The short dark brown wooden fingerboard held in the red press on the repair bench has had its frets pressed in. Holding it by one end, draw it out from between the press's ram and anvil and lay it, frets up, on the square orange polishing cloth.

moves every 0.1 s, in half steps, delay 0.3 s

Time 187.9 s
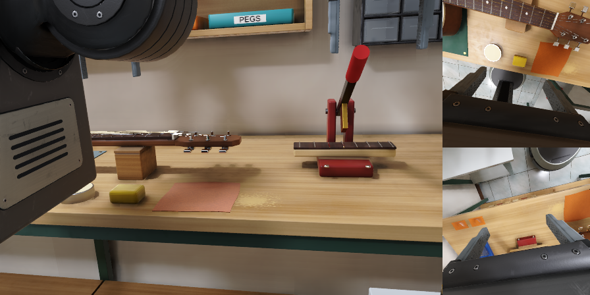C515 R556505393500600500402500520110e549424331 L440512450500600500598500480110e386419413

hold
R499508496504498499500 L498500500
R496520491511494498500
R491538482519488498500 L496500499
R489556473527484497500 L496498499
R487578473531482498500 L494498501
R484594478533480500500 L492498500
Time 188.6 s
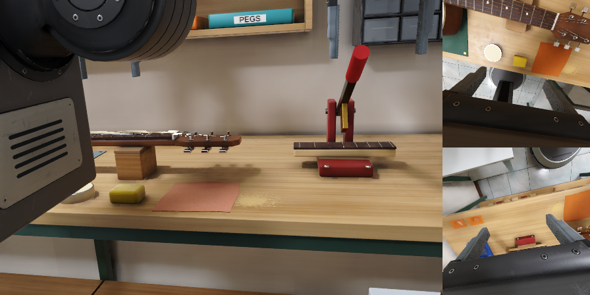C515 R556507393501600504402500517110e550427328 L440513450500600500598500480110e386419413

R480600490528480504500 L487500502
R473600501522480504500e531602457 L485502505
R467600510515478505500 L482500507
R462602519513476505500 L480500506
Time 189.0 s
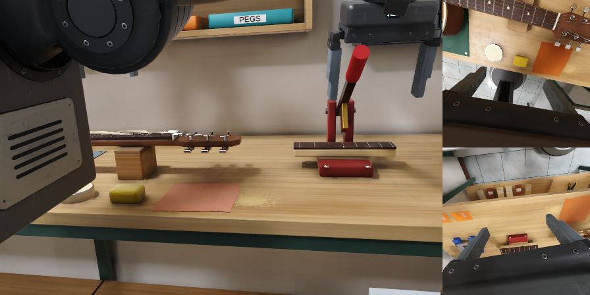C515 R554521388500597523400499506110e561447311 L439512450500600500598500480110e385418413

R453600531509472504500 L479500504
R448592543506468501500 L481500502
R448574553501466496500 L481500504
R454554558497466493500 L480500506
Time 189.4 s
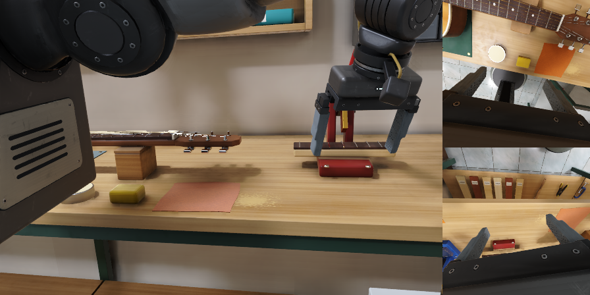C515 R546544390491593535401495488110e567465307 L435512451500600500598500480110e383418413

R461532553496470491500 L478500506
R468518545494476491500e501602596 L477500503
R478508536494482491500e498540581 L479500504
R483504531496484491500e499498565 L477500503
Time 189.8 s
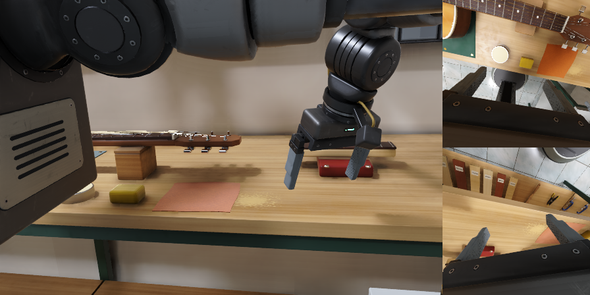C515 R538557399485593534405496468110e573488321 L432512452500600500598500480110e380417414

R484504529496484491500e498488561 L475500503
R488502530496486491500e495484562 L474500505
R487500534494484491500e495474562 L476498505
R487500544493480486500e490466582 L474500505
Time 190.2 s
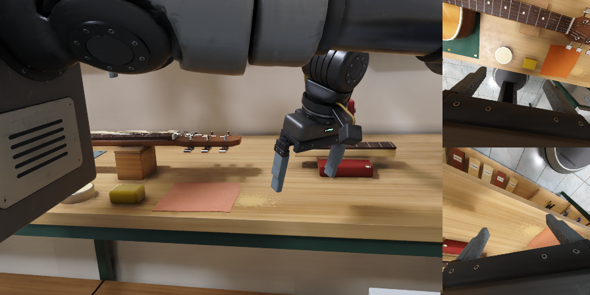C515 R532560408486595528412501453110e573500338 L427513452500600500598500480110e377416414

R485498554491476484500e482458596 L473500505
R487496563490472480500e474446607 L472500507e489496502
R490494567488470477500e466440609 L474500507e482496498
R496492569487470475500e458440608 L474500505
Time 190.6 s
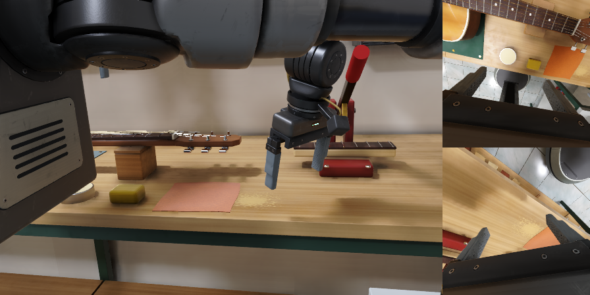C515 R530560416491597522419505442110e572496351 L422512453500600500598500480110e373415414

R500492569487472475500e451444602 L474498505
R506490569487474475500e441448598 L474498505
R508492569487474475500e436448593 L477500503e478500508
R512494570487474475500e427448589 L479502504e475504511
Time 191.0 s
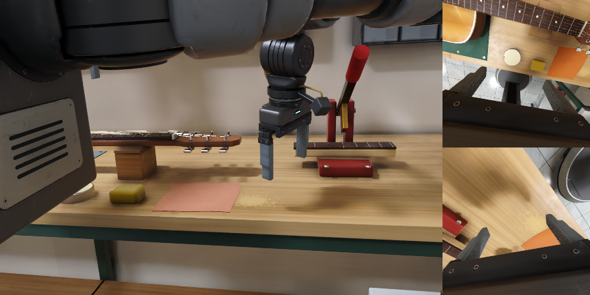C515 R528560428500599514432510428110e565485373 L417513454500600500598500480110e370414414

R516494571485474474500e420448584 L479500504e477504512
R520494571485474472500e412452582 L479500504
R524496572485476472500e409468577 L481500502
R528498573487476473500e410488573 L483500503
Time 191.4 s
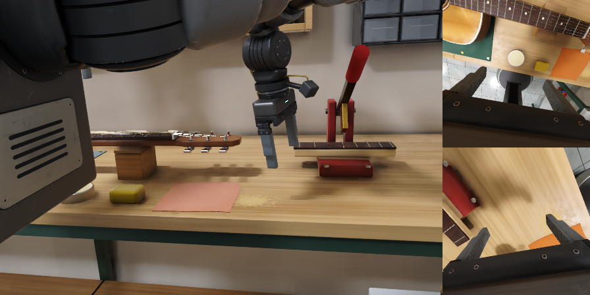C515 R530558443517598505451513414110e553474391 L412512455500600500598500480110e365414415

R530500573485476472500 L485498503
R532502572485476474500 L487498503
R533504570485478474500 L489500502e499494494
R534506564487480475500 L489500502e502494492
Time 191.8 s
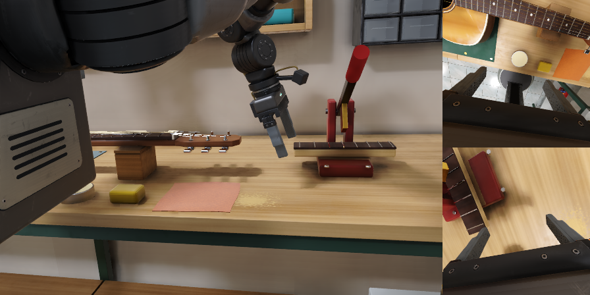C515 R536557458535594499468511406110e535467407 L409512456500600500598500480110e362414416

R531506559488482477500 L494500501e502496492
R525506546491486482500 L496500501e501498496
R516506532494490489500 L498500500
R507506516497494493500 L498498500
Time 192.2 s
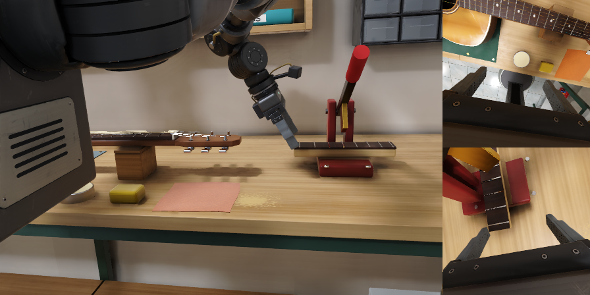C515 R542557472551586496484505401110e516473419 L406512457500600500598500480110e361413415

R503504505498496498500
hold
hold
hold
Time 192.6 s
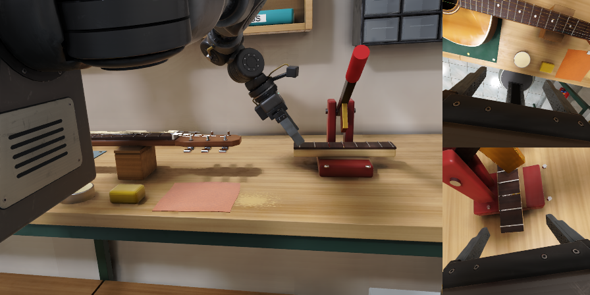C515 R545557478557582496491502400110e505480424 L406512457500600500598500480110e361413415

R510514500500502500500
R522528500500502500483
R529538500500502500500
R528536502
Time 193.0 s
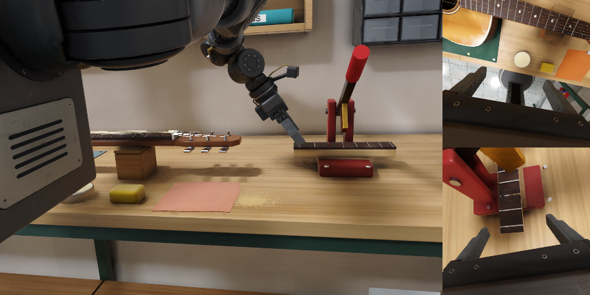C515 R545558478557582496491502400110e506480424 L406512457500600500598500480110e361413415

R522530500
R515524499500500500460
R508512500502500500460
R504506499500500500460
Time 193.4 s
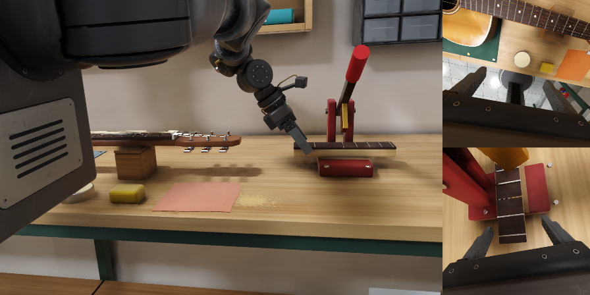C515 R551565478557582495490502401093e505486424 L406512457500600500598500480110e361413415

R502500498500500500460
R500502498500500500460
R500500500500500500490
R502500500500500500490
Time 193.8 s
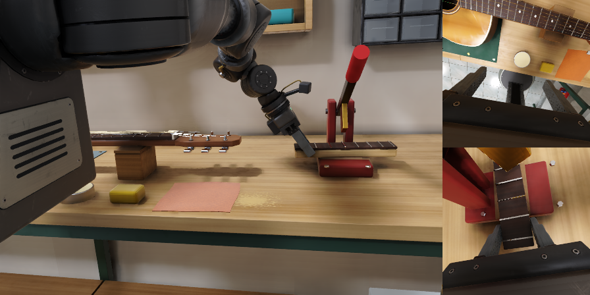C515 R553567478557582496490502401053e506490424 L406512457500600500598500480110e361413415

R502500500500500500490
hold
hold
hold
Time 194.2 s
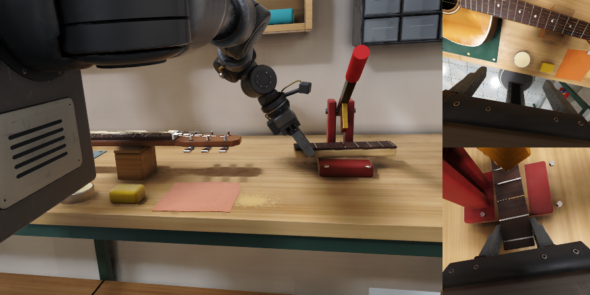C515 R553567478557582495490501401052e505490424 L406512457500600500598500480110e361413415

hold
R485488495
R466478485
R442474462
R426478440498500500500e534432482
R421472425e524420480
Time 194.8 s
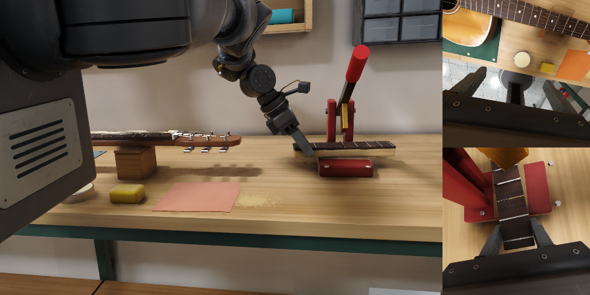C515 R551566477557582495490502401052e506489424 L406512457500600500598500480110e361413415

R428466414e514416480
R440462412e506414479
R450462416498500500500e498422479
R465468434e489438485
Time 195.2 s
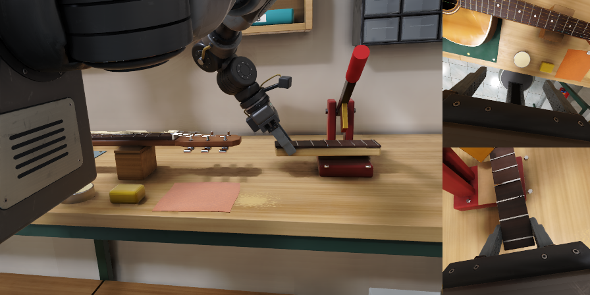C515 R537561465557582496490502400052e513475421 L406512457500600500598500480110e361413415

R477478454e484456491
R488488477e486476497
hold
hold
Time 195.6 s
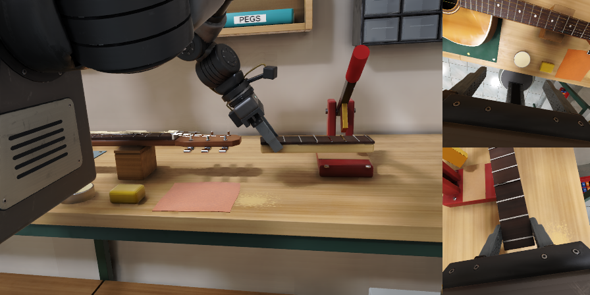C515 R528555450557582496491501400052e514459416 L406512457500600500598500480110e361413415

R500500500498500498500
hold
hold
R482502488
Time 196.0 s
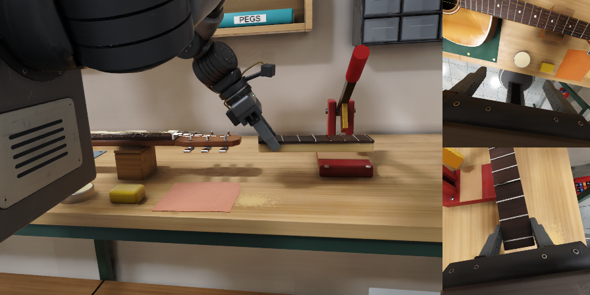C515 R527554449557582495490501400052e513456415 L406512457500600500598500480110e361413415

R462506476
R437512461e467498512
R420516453498500498500e442492517
R406518452e427494520
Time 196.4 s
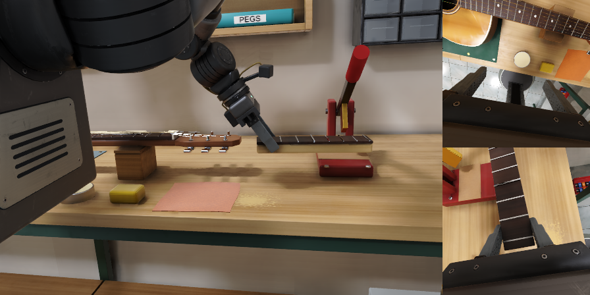C515 R525555447557582495490501400052e512456416 L406512457500600500598500480110e361413415

R400516459e424504521
R395516475e418510522
R394518489e398506518
R391518502e391508515
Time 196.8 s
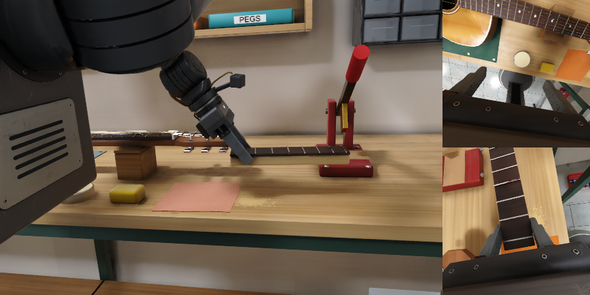C515 R509558439558582495490500400052e502456419 L406512457500600500598500480110e361413414

R389514512e396518511
R392514517e405524507
R396518518
R418530514
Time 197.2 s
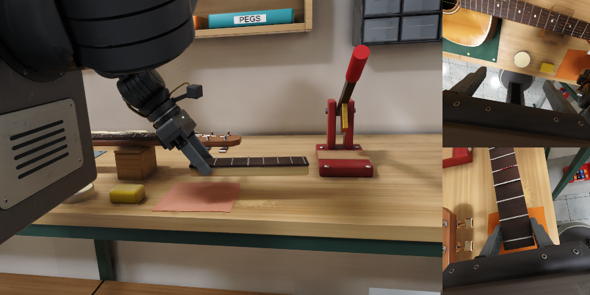C515 R488562437558582494490500401052e484457422 L406512457500600500598500480110e361413414

R441540510
R470546506
R489542502
R500532500
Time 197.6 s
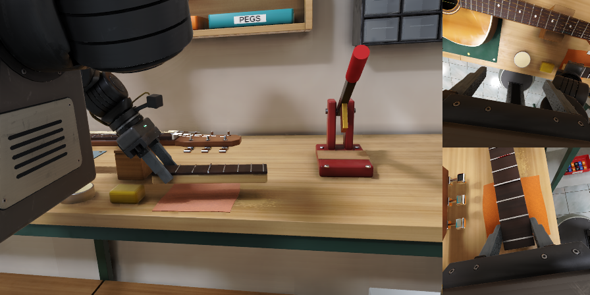C515 R469566440558582494490500401052e466463423 L406512457500600500598500480110e361413414

R502522498
hold
R498504500
hold
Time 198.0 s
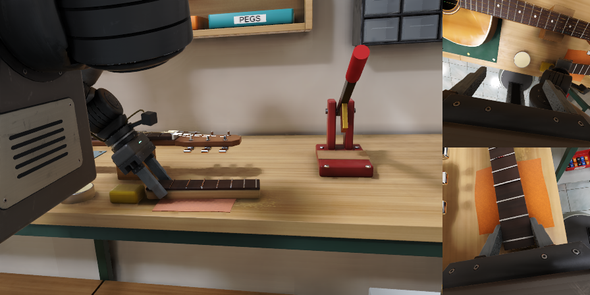C515 R466574441557582494490500400052e462471425 L406512457500600500598500480110e361413414

hold
R500500500500500498500
hold
hold
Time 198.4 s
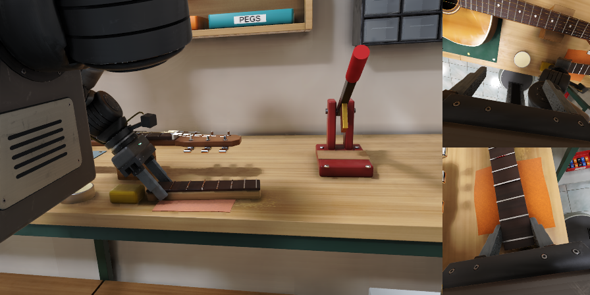C515 R466575441558581494490500400052e461473425 L406512457500600500598500480110e361413415

hold
R500498500
hold
hold
hold
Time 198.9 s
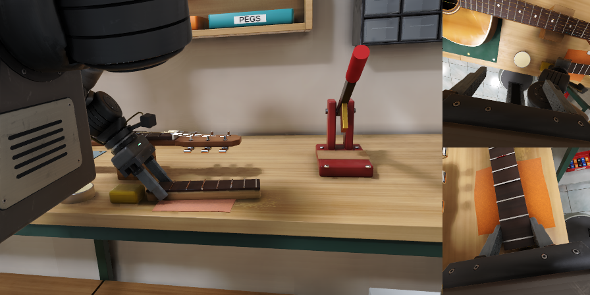C515 R466575441559581495490501400052e460473425 L406512457500600500598500480110e361413415

R500500500500500498528
hold
R500500500500500500500
hold
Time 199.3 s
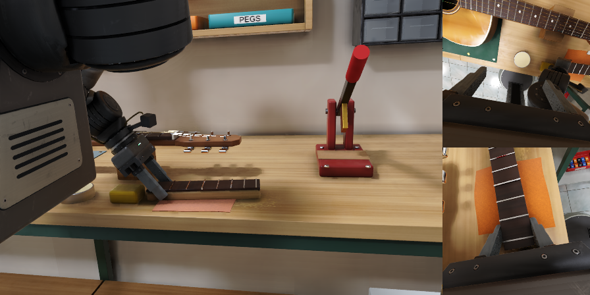C515 R466575441559581495490500400052e461473425 L406512457500600500598500480110e361413414

hold
Re495492497
R500500498500500502500e487486495
Re483478492
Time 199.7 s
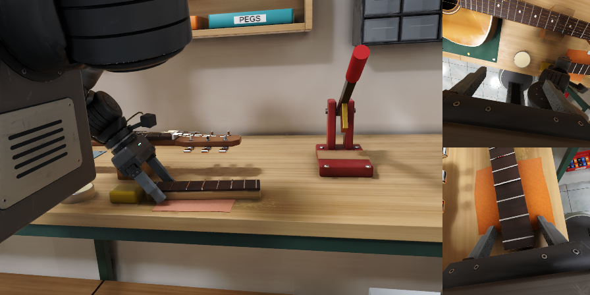C515 R466575441559581495490501400080e461473425 L406512457500600500598500480110e361413414

R500490500
R500474500e507482497
R498452500e519468496
R496432501e515448489
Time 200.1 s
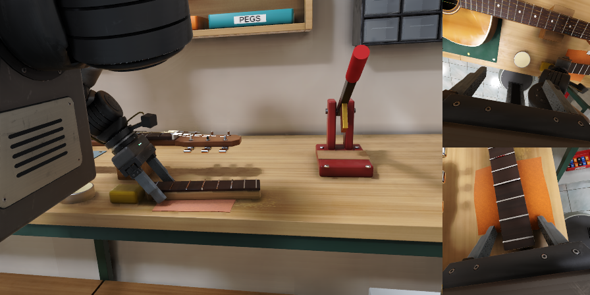C515 R466575441558581495490500400080e459470424 L406512457500600500598500480110e361412415

R494422501
R492420500
R490432500
R494452499
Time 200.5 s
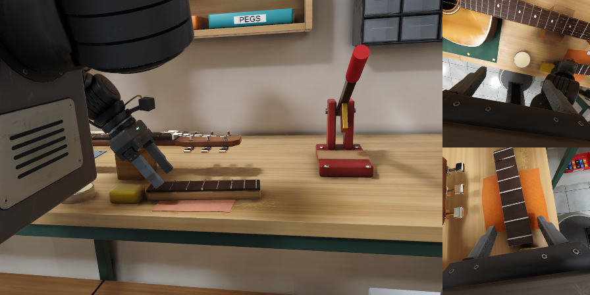C515 R466564441558582495490500400080e460464423 L406512457500600500598500480110e361413414

R498472500
hold
hold
hold
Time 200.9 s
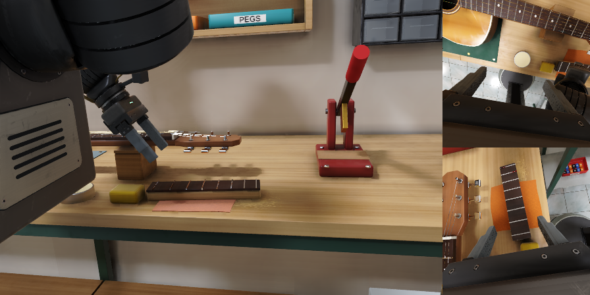C515 R464553441558581495490500400080e461454419 L406512457500600500598500480110e361413414

hold
hold
hold
hold
